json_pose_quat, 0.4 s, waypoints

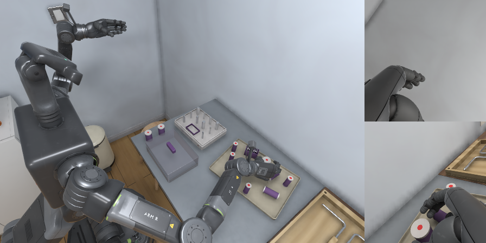R 719 -416 66, 75 34 -57, 41 -91 0, 47, tips 15 16 124, 24 78 125, 6 78 125, -10 41 66, -21 40 60. L 438 342 471, 62 -78 -12, -79 -62 -5, 96, tips 15 12 123, 21 -106 124, 4 -106 125, -13 -107 122, -28 -104 102. Base. Camera 118 -588 823, 42 56 -71, 80 -59 0
{"right": {"position": [0.719, -0.416, 0.066], "rotation": [0.098, -0.868, -0.184, -0.451], "gripper": 0.047, "thumb": [0.015, 0.016, 0.124], "index": [0.024, 0.078, 0.125], "middle": [0.006, 0.078, 0.125], "ring": [-0.010, 0.041, 0.066], "little": [-0.021, 0.040, 0.060]}, "left": {"position": [0.438, 0.342, 0.471], "rotation": [0.274, 0.667, -0.342, 0.602], "gripper": 0.096, "thumb": [0.015, 0.012, 0.123], "index": [0.021, -0.106, 0.124], "middle": [0.004, -0.106, 0.125], "ring": [-0.013, -0.107, 0.122], "little": [-0.028, -0.104, 0.102]}, "base": [0.000, 0.000, 0.000]}

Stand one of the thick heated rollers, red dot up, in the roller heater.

{"right": {"position": [0.718, -0.416, 0.056], "gripper": 0.042, "thumb": [0.015, 0.018, 0.124], "index": [0.024, 0.075, 0.125], "middle": [0.006, 0.075, 0.125]}, "left": {"position": [0.438, 0.343, 0.471]}}
